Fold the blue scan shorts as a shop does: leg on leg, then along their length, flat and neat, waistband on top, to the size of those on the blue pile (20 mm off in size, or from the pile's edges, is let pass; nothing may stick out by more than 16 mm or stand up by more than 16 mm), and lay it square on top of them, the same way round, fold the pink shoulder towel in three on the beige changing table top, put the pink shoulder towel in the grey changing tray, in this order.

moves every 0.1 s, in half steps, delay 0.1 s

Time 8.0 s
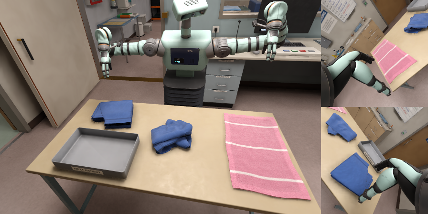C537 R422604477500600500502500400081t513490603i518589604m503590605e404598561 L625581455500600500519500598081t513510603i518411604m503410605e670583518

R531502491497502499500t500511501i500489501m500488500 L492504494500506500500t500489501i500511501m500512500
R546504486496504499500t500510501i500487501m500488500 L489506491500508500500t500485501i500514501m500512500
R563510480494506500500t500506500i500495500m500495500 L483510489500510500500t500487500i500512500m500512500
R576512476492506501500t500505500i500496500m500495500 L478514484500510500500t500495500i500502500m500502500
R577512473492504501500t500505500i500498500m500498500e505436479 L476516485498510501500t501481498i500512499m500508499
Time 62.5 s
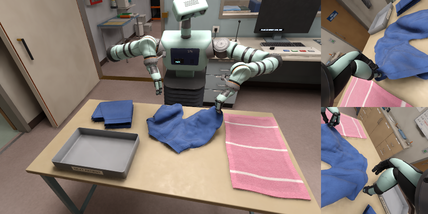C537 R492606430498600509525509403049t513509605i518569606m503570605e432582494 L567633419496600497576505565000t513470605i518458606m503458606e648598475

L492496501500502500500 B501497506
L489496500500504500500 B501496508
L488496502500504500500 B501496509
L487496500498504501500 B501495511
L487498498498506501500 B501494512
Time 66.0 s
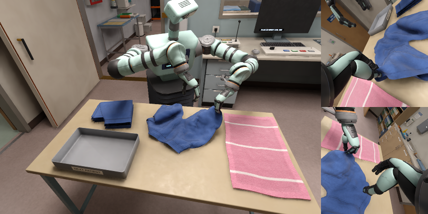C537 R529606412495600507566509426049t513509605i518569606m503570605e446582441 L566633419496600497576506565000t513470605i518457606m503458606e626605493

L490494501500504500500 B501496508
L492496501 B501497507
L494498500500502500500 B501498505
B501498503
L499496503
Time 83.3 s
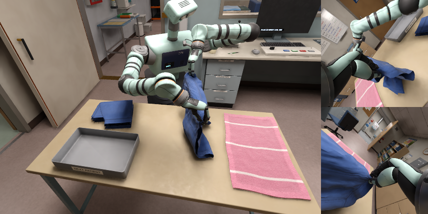C537 R535612376527596489589471464000t511533604i518543605m503541606e456601437 L534598450499599489535510593000t513469605i518458606m503457606e616562494

R455536509501494502500 L453546510503506497500e460526463
R455536511501494502500 L453548510503504497500e458524466
R453534510501496502500 L451544513504504499500e457524468
R451534511501496502500 L451544513504504499500
R453534512501494502500 L451546511503504497500
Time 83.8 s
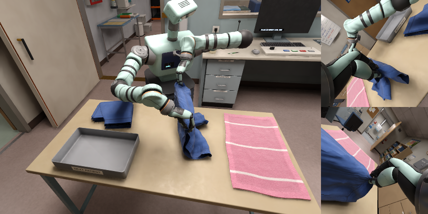C537 R522623378526596491591472468000t511533604i518543605m503541606e444608440 L520612452501600493539506592000t513469605i518458606m503457606e605568484

R455534511501494504500 L451544511501506497500
R455536511501494504500 L451544513502506499500
R457534511 L453544512504504499500
R457534511501496502500 L453544510503504497500
R456534509501496504500 L451544513503504497500
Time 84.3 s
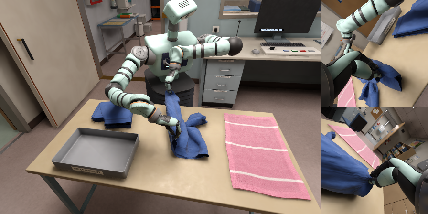C537 R509634380525597492593474472000t511533604i518543605m503541606e435614444 L507626454504600496543502590000t513470605i518458606m503458606e591574477

R456534509 L451544513503504497500
R455534511501496502500 L451544511501504497500
R455532511501496502500 L451542511502504499500
R455532511501498502500 L451542513504506499500
R453532512501498504500 L450542513503506497500
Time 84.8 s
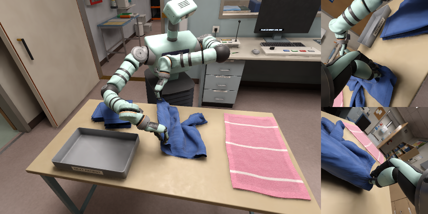C537 R496645382523597494594476475000t512533604i518543605m503541606e427619449 L493639456507600499547498588000t513470605i518458606m503458606e576581473

R453532510501496504500 L449540511501504497500
R456530509 L453538510501504497500
R461526509501498502500 L457534511504504499500
R467520509501498502500 L465526510
R475516507 L475520507500502500500
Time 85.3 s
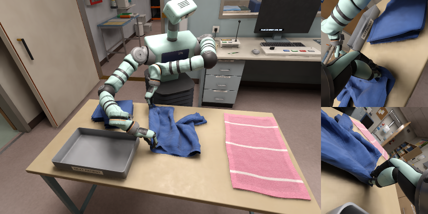C537 R484654384521598495595478477000t512533604i518543605m503541606e421622454 L479650459510599501550494586000t513470605i518458606m503458606e561589474

R485508505501498502500 L483512506e482528504
R491502505 L489506506500502500500e492528503
R497500503 Le496518501
L501498504500500500500
hold
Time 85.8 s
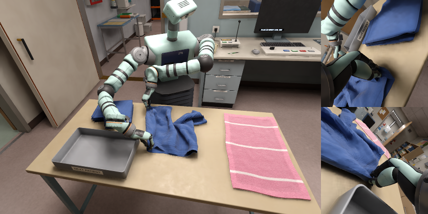C537 R480656385521598496595479478000t512533604i518543605m503541606e419623456 L476653459511599501551493586000t513470605i518458606m503458606e557595475

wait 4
R503494501 L503498503
hold
R503496503
L501496504
hold
hold
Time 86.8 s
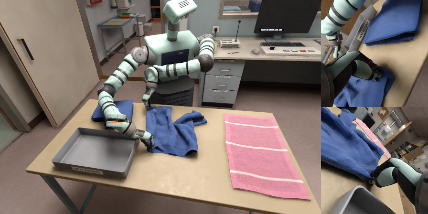C537 R481656385521598496595479478000t512533604i518543605m503541606e420623456 L476653460511599501551493586000t513470605i518458606m503458606e557595475

Rt507538476i497476485m502486491 Lt506459474i496526484m501513491
Rt504518491i499492495m500500496 L501496502t502479490i499508495m500499497e498490501
Rt501492499i500513500m500514500 Lt500506498i500485500m500486499e496486501
Rt501482500i500520500m501518500 Lt500518499i500478500m500482500
Rt501478501i499521500m501519500 Lt500522500i499476499m500480500
R501496502t501484501i499513500 Lt500516500i499486499m500487500
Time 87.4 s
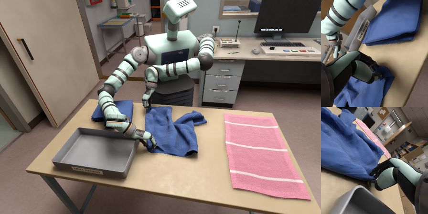C537 R481656385521598496595479478019t512524604i518557605m503555606e420622456 L476653460511599501551493586022t513477604i518442606m503443605e557593475

Rt500494500i500504500m500506500 Lt500506500i499496499m500494500
Rt501500500i500499500m500501500 Li500501500
Rt500501500
Rt500501500
L499496503
R499494503 L497494503e500514500
R497492503 L497492503e500520500
